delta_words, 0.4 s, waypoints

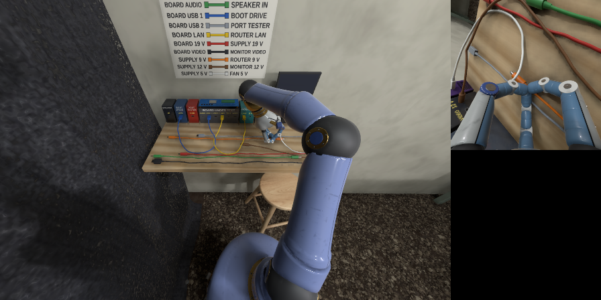R 222 429 523, 55 84 -3, -83 55 5, 1, tips 0 -4 133, 10 6 134, -8 6 134. Base. Head 0 44. Camera 439, 0 69 72, 100 0 0

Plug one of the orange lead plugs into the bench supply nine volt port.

R left 31 up 14 away 2 tipaway 0 close 1t500511491i485490487m517489486
